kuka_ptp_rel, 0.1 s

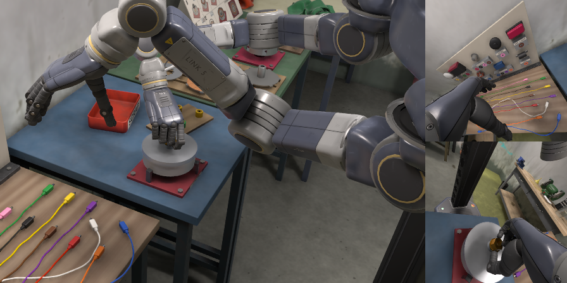R joints 45 70 -88 64 107 -94 -107, 467 -228 89, 0 0 -100, -57 82 0, 19, tips 17 23 107, 17 71 107, 6 43 74, -10 40 64, -22 40 58. L joints -44 74 40 81 -48 -98 -12, 590 66 337, 0 0 -100, -100 0 0, 96, tips 15 12 123, 21 -106 124, 4 -106 125, -13 -107 122, -28 -104 102. Torso joints 627. Base. Camera 351 742 803, 1 -81 -58, -99 -8 9

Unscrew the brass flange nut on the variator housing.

R: PTP_REL {A1 5.00, A2 -1.82, A3 -0.04, A4 5.50, A5 -2.60, A6 6.53, A7 11.32}
L: PTP_REL {A1 0.04, A2 -0.04, A3 0.05, A4 0.00, A5 0.05, A6 0.04, A7 -0.02}
